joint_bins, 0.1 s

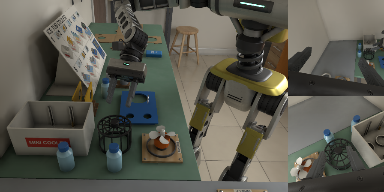R joints 70 58 -88 116 -143 41 50, 519 -154 140, 68 36 -64, 48 -88 1, 48. L joints 11 71 55 142 -81 79 0, 324 273 480, 86 -41 -29, -50 -75 -43, 110. Torso joints 428. Base. Camera 882 278 518, -62 -57 -54, -69 72 4

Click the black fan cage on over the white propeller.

125 124 128 122 125 125 128 111 128 128 128 128 128 128 128 255 128 128 128 128
